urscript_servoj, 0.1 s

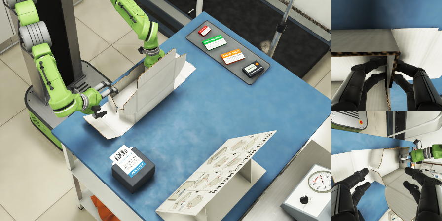R joints 22 5 47 44 102 -143 -45, 522 -192 142, 0 73 -68, 0 68 73, 80, tips 19 -48 147, 18 48 146, -18 48 147, -18 -48 147. L joints -16 -3 26 75 24 -97 -47, 540 91 18, 31 1 -95, 4 100 2, 0, tips 19 9 141, 18 -5 141, -18 -6 140, -18 8 140. Torso joints 812. Base. Camera 1257 -806 1581, -32 43 -84, 73 68 7
servoj([0.3858, 0.0915, 0.8214, 0.7637, 1.7879, -2.4899, -0.7802]) # right
rq_move(94) # right
set_thumb([0.019, -0.048, 0.147]) # right
set_index([0.018, 0.048, 0.146]) # right
set_middle([-0.018, 0.048, 0.147]) # right
set_ring([-0.018, -0.048, 0.147]) # right
servoj([-0.2770, -0.0524, 0.4594, 1.3044, 0.4220, -1.6927, -0.8197]) # left
rq_move(255) # left
set_thumb([0.019, 0.009, 0.141]) # left
set_index([0.018, -0.005, 0.141]) # left
set_middle([-0.018, -0.006, 0.140]) # left
set_ring([-0.018, 0.008, 0.140]) # left
set_torso([0.812])
set_base([0.000, 0.000, 0.0000])

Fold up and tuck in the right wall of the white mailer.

servoj([0.5190, 0.3060, 0.6446, 0.5580, 1.8786, -2.5398, -0.9221]) # right
rq_move(93) # right
set_middle([-0.018, 0.049, 0.147]) # right
servoj([-0.2822, -0.0428, 0.4356, 1.2815, 0.4074, -1.6542, -0.8243]) # left
set_thumb([0.019, -0.007, 0.132]) # left
set_index([0.018, -0.012, 0.146]) # left
set_middle([-0.018, 0.006, 0.134]) # left
set_ring([-0.018, -0.005, 0.134]) # left
set_base([0.000, 0.000, -0.0002])
